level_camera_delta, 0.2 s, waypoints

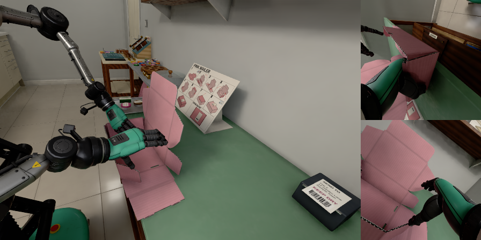R -73 336 391, 44 81 39, 64 -58 50, 96, tips 16 -11 123, 21 106 124, 4 106 126, -12 107 121, -28 105 102. L -188 430 636, 56 70 44, -36 -26 89, 34, tips 12 -28 122, 21 -76 125, 2 -78 125, -13 -73 121, -27 -77 109. Base. Camera 457, 5 49 87, 100 -9 0

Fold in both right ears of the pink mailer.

R509500481494489515500t500499500i500500500m500500500r500500500l500500500 L500505502500500500485t504480494i500512499m501509498r500500500l500500500 B500500500
